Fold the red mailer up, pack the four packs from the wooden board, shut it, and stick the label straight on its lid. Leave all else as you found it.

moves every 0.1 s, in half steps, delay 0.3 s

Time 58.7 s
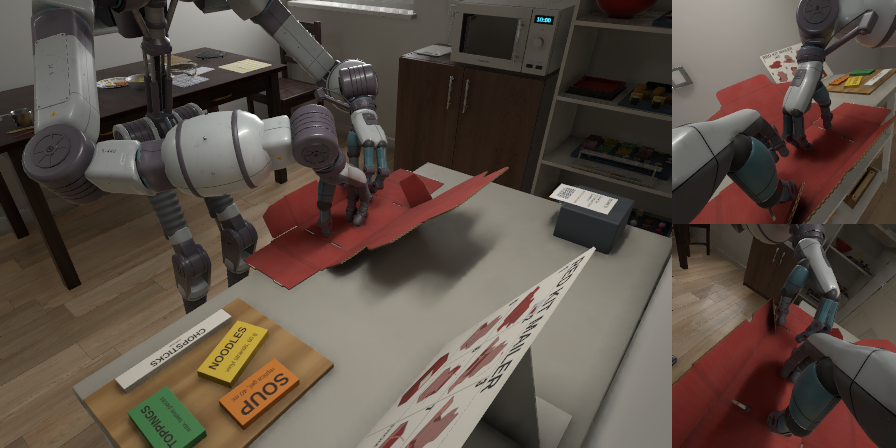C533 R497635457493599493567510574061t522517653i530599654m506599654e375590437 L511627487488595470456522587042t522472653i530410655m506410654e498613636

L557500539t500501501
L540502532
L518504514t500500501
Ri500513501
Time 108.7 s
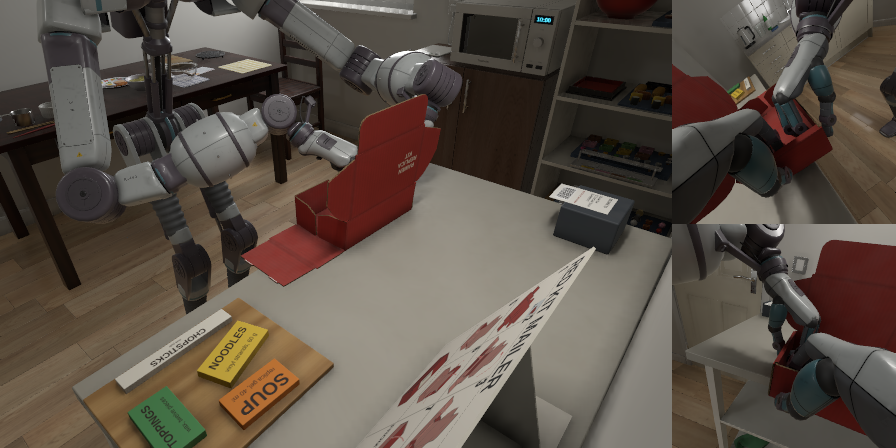C533 R508635501539590519573482434005t522546653i530571655m506571654e362622467 L529632489502600502574497568003t522451651i530428653m506428653e517595607

Rt500503499i500498499m500500499 Lt500501500i500499500m500499500
Rt501515495i500492496m500498498
Rt503526490i500486493m500495497 Lt500500499i501499500m500499500
Rt503530488i499482492m501493497 Lt500501499i501498500m500498500
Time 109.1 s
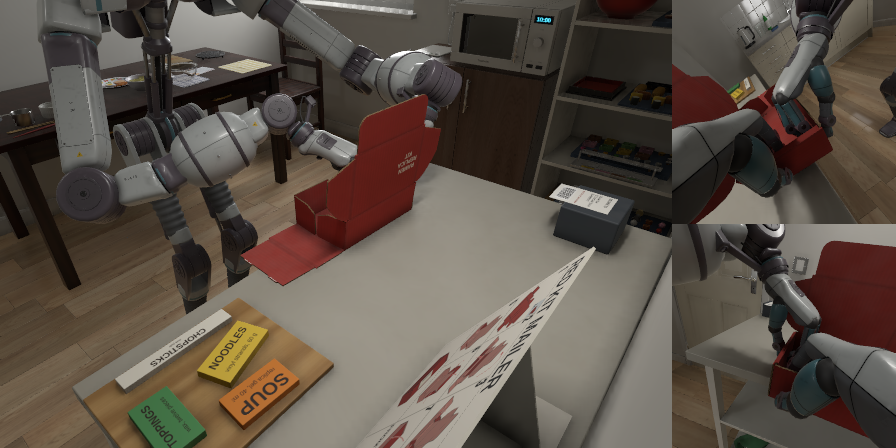C533 R508635501539590519573482434002t521545654i530568656m506567655e363622467 L529632489502600502574497568006t521453652i529427653m506428653e517595607

Ri499481492 Lt500507500i501493500m500493500
Lt500511501i500492501m500492501
Rt503526489 Lm500494501
Rt502523491i500483493m500495498
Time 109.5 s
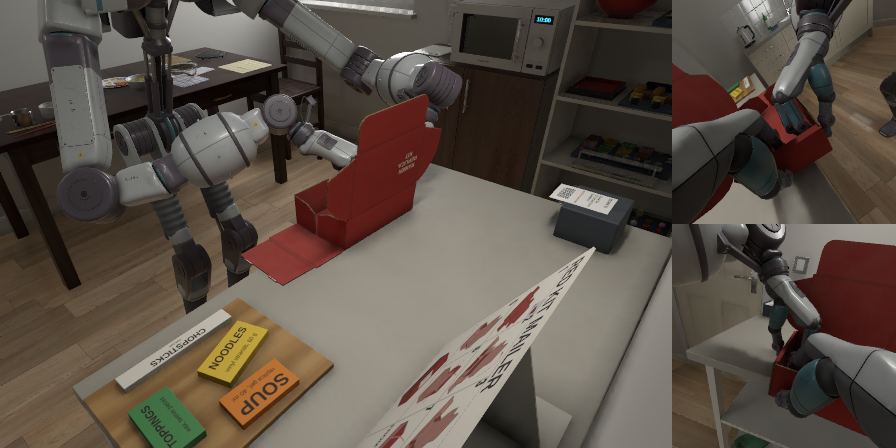C533 R508635501539590519573482434000t522549653i529568654m506566653e363622467 L529632489502600503573497568009t521455651i530425653m506426653e517596607

Rt502518493i500486495m500497499 L500482500t500502501
Rt502519492i499486494 L500454500i500501501
Rt502522491i499484493m500495498 L500434500i500501500
Rt502524491 L497434501m500500501
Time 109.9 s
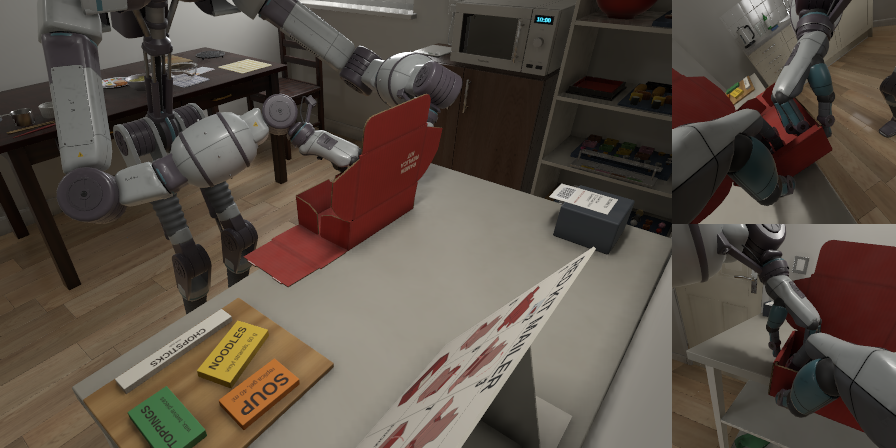C533 R508635501539590519573482434000t522549653i530567655m507566653e363622467 L529632489502600503573497568027t521465653i530418654m506419654e517596607

Rt502519493i499487495m500497499 L499446504504488506500
L499462508509474511500
L499474515511466516500
L500478519511464516500t500499500m500501500
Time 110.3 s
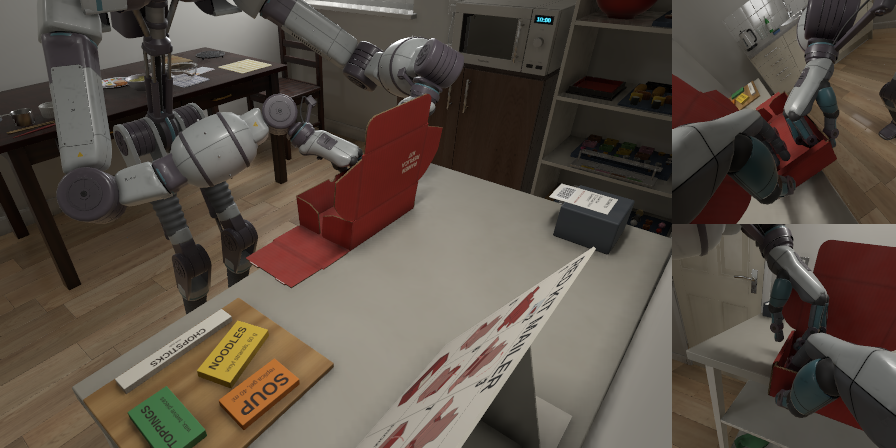C533 R508635501539590519573482434000t522549653i531567654m507567653e363622467 L529619490502600503573497568027t521466653i530419654m506418654e520592606

L500482519511464516500t500495500i500503500m500505500
L500484519509466518500t500495500i500504500m500506500
L498492512503468522500t500495500i500504500m500506500
L501498504493472527500t500495500i500504500m500504500
